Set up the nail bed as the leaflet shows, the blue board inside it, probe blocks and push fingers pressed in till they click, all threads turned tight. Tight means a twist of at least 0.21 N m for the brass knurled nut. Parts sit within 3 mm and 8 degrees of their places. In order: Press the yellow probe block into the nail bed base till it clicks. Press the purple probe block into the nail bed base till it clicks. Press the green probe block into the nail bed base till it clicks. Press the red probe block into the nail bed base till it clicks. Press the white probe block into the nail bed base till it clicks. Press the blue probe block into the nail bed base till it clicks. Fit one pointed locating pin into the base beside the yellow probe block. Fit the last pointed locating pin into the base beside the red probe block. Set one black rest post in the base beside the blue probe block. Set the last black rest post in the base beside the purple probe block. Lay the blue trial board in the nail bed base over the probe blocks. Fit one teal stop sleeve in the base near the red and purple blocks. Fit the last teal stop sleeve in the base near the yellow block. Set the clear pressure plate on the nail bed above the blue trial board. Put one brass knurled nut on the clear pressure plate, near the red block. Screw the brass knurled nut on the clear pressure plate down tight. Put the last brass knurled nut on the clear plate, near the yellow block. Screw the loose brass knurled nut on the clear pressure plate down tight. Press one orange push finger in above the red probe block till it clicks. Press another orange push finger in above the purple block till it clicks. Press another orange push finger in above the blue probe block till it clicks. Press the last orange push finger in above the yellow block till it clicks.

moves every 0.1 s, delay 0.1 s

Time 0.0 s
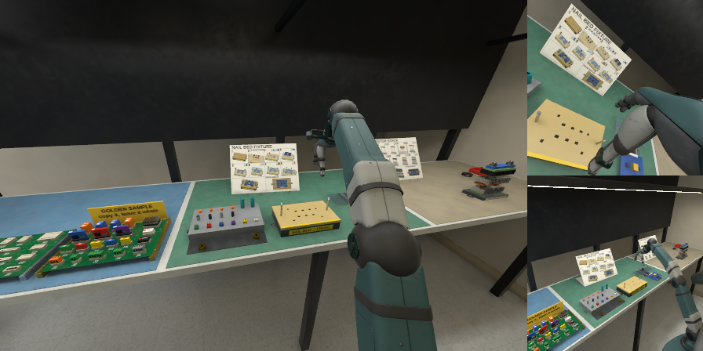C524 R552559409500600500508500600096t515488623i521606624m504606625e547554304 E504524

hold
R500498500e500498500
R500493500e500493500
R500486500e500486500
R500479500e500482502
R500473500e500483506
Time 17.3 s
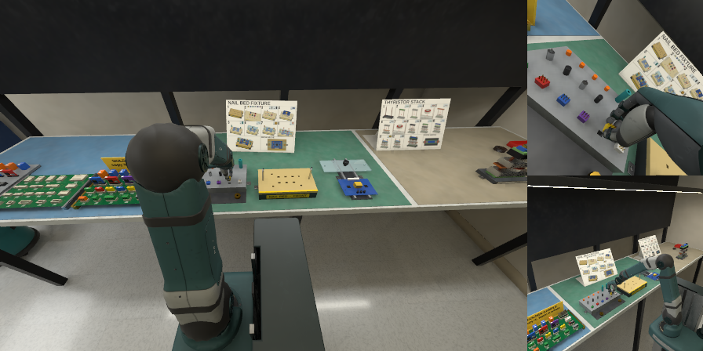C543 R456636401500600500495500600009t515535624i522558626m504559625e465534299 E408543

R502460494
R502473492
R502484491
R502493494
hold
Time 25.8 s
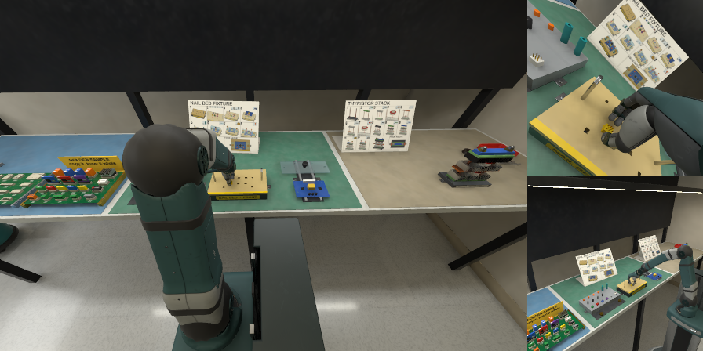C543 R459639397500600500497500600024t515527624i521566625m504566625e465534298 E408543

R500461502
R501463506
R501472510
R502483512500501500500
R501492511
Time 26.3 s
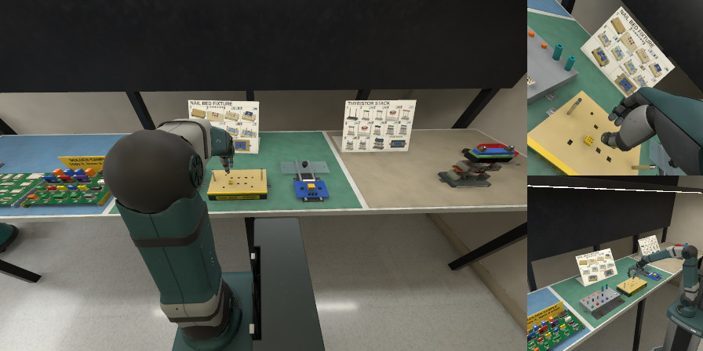C543 R459622400500600500497500600024t515527625i521566625m504566625e466532291 E408543

R501497506
R500499502500500500500
hold
hold
B502500500
B509500500
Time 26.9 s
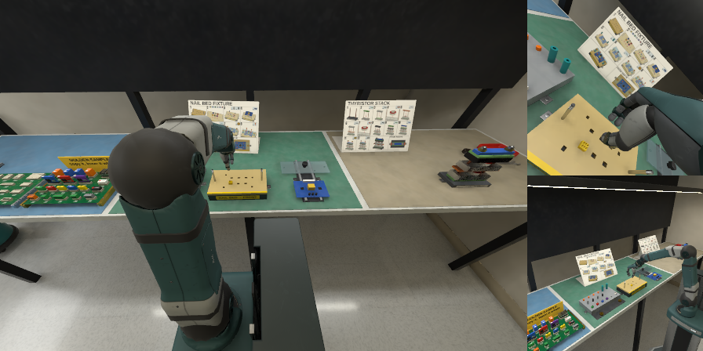C543 R459621402500600500497500600024t515527625i521566625m504566625e466532292 E408543

B520500500
B533500500
B544500499
B554500499
B561500500
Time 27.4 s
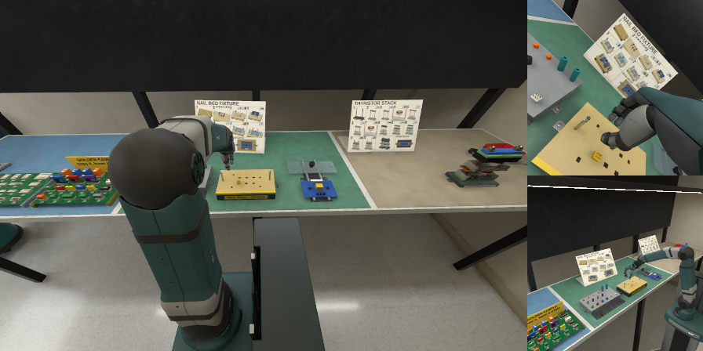C543 R459621402500600500497500600024t515527625i521566625m504566625e465532292 E408543

B566500500
B568500500
B569500500
B566500500
B562500500
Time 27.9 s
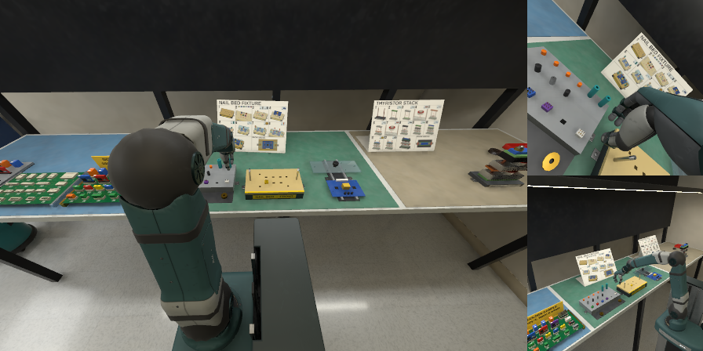C543 R459621402500600500497500600024t515527625i521566625m504566625e466532292 E408543

B554500500
B545500500
B533500500
B522500500
hold
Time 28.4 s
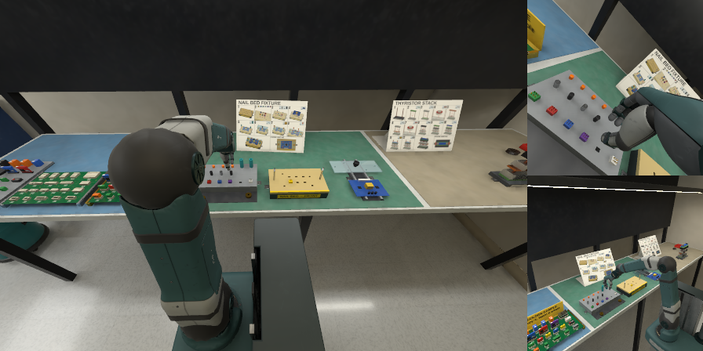C543 R460621402500600500497500600024t515527625i521566625m504566625e466532292 E408543

hold
hold
hold
hold
hold
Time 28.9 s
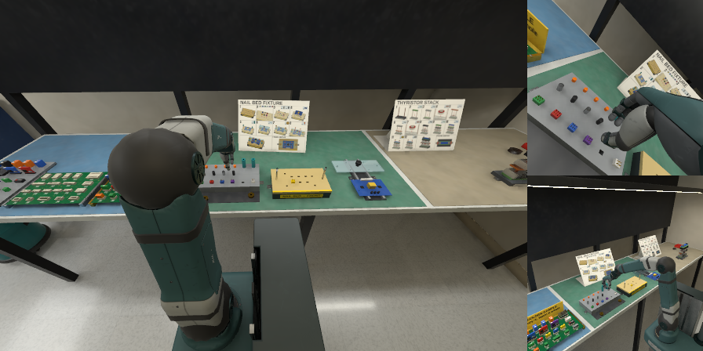C543 R459621402500600500497500600024t515527625i521566625m504566625e466532292 E408543

hold
hold
hold
R501510500
R501521500
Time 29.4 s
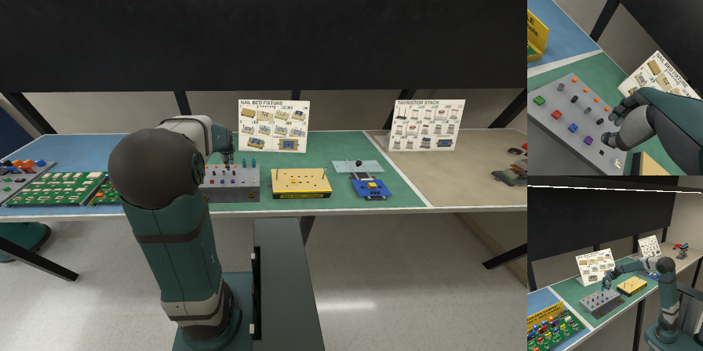C543 R459621402500600500497500600024t515527625i521566625m504566625e466532292 E408543

R502533500
R502539500500501500500
R502538500
R501533500
R501525500
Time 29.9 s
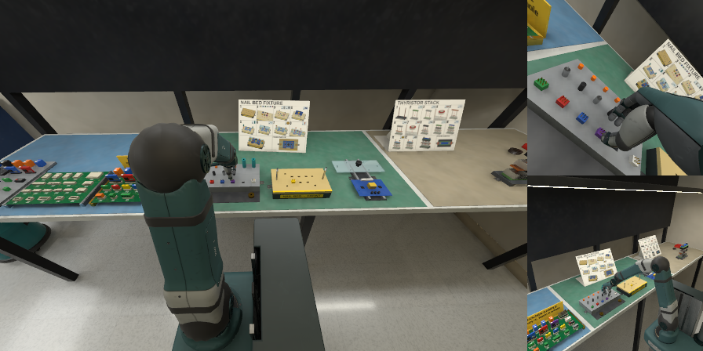C543 R460638402500600500498500600024t515527625i521566625m504566625e466534300 E408543

R500517499
R500509499
hold
hold
hold
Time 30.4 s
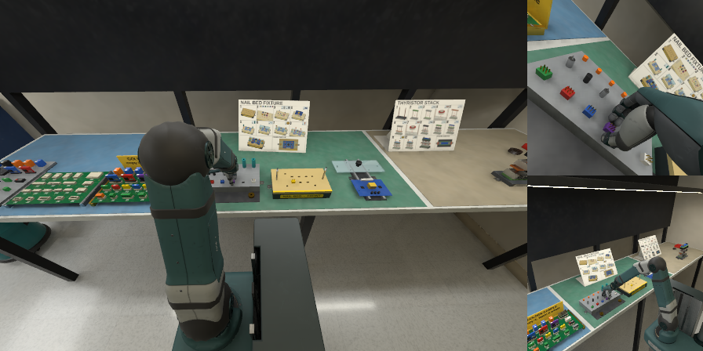C543 R460644402500600500498500600024t515527625i521566625m504566625e466536305 E408543

hold
Rt500506500i500495500m500496501
hold
Rt500506500i500495500m500495500
Rt500505500i500495500m500494500
Rt500505500i500495500m500494500
Rt500501500i500499500m500499500
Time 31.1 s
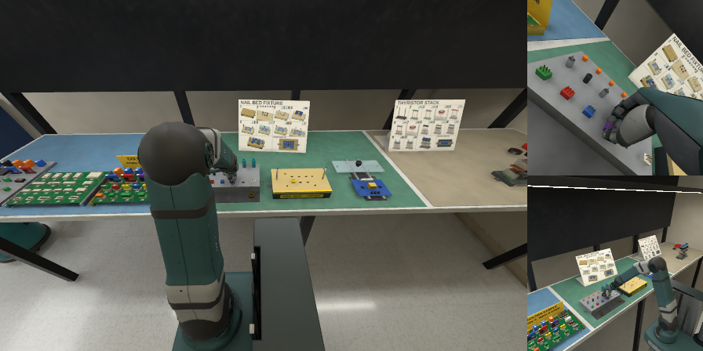C543 R460644402500600500498500600012t515534625i521560626m504560626e466536305 E408543

Rt501509497i499495498m500498498
Rt501517493i499491496m500496497
Rt502522491i499487495m500493497
Rm500493497
R500493500i499486495
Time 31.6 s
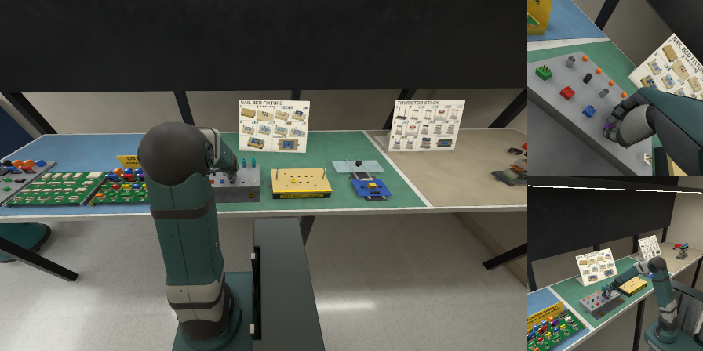C543 R460644402500600500498500600009t515536624i521559625m504560625e466536305 E408543

R500482500m501492497
R500468500
R500456499
R499452496
R499455493
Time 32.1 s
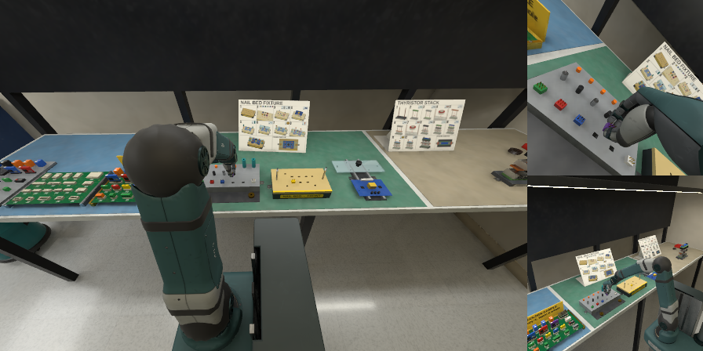C543 R460630401500600500498500600008t515536624i520559625m504559626e466534298 E408543

R499466491
R498479489500499500500
R498490490
hold
R500499499499500500500
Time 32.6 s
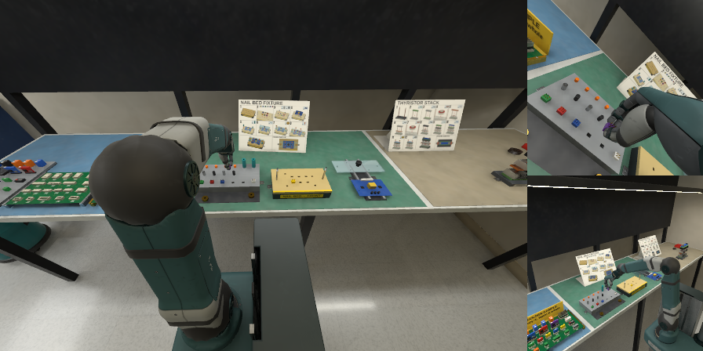C543 R460617397500600501497499600008t515536624i520559625m504559626e466531287 E408543

hold
hold
hold
B498500500
Rt501519493 B491500500
B480500500
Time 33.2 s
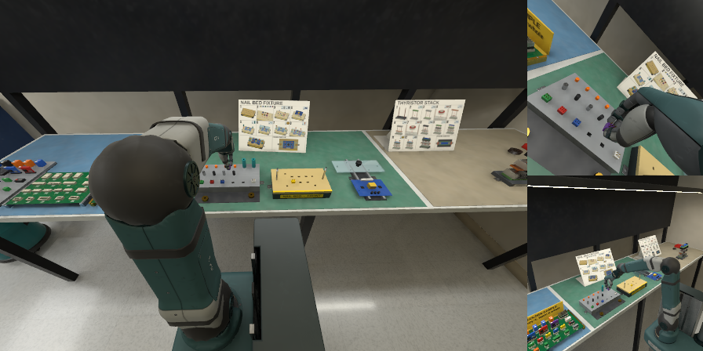C543 R460617397500600500498500600008t515536624i520559625m504559626e466531286 E408543

B468500500
B458500500
B450500500
R500500500 B443500500
B437500500
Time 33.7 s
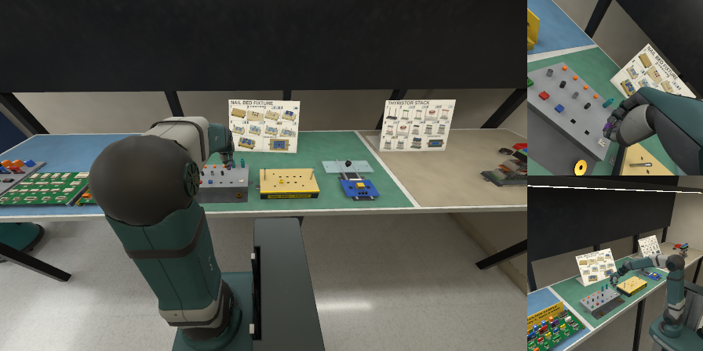C543 R460617397500600500498500600008t515536624i520559625m504559626e466531286 E408543

B432500500
B429500500
B429500500
B430500500
B433500500
